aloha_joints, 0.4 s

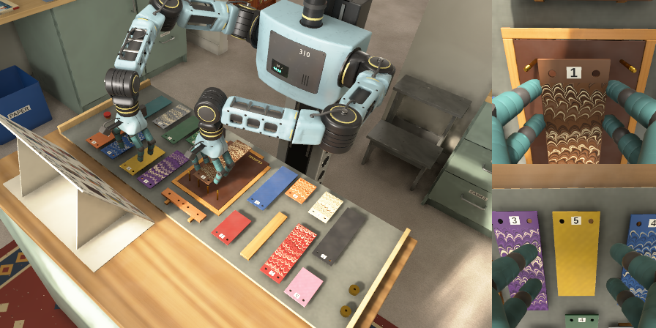R joints 112 29 -124 69 116 -77 121, 581 -213 84, 0 0 -100, 0 -100 0, 63, tips 19 -40 131, 19 40 131, -19 40 131, -19 -40 131. L joints 91 13 -88 79 -90 93 -24, 498 8 82, 0 1 -100, 0 -100 -1, 53, tips 19 34 131, 19 -35 131, -19 -35 131, -19 35 131. Torso joints 658. Base. Camera 1044 506 862, -57 -40 -71, -63 78 6
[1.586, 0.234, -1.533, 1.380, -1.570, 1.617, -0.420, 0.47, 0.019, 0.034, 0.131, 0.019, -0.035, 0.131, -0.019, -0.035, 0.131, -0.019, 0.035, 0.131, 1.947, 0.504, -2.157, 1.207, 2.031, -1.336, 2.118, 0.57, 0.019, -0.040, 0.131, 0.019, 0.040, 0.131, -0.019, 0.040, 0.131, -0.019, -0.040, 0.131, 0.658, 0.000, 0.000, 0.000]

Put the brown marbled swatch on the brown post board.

[1.568, 0.127, -1.544, 1.345, -1.581, 1.595, -0.349, 0.34, 0.019, 0.026, 0.130, 0.019, -0.022, 0.129, -0.019, -0.022, 0.129, -0.019, 0.023, 0.129, 1.947, 0.504, -2.157, 1.207, 2.031, -1.336, 2.118, 0.57, 0.019, -0.040, 0.131, 0.019, 0.040, 0.132, -0.019, 0.040, 0.132, -0.019, -0.040, 0.132, 0.658, 0.000, 0.000, 0.000]
